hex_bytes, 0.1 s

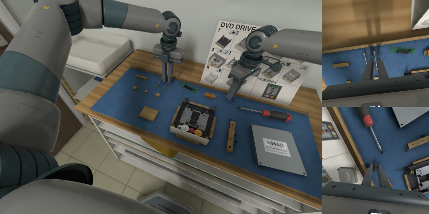R 326 470 462, 0 100 0, -81 0 -59, 18. L 32 463 571, 0 100 0, 92 0 -40, 15. Camera 511, 0 77 64, 100 0 0

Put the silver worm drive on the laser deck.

8017FD81E7FF8017F7DAF800800800800800800E11
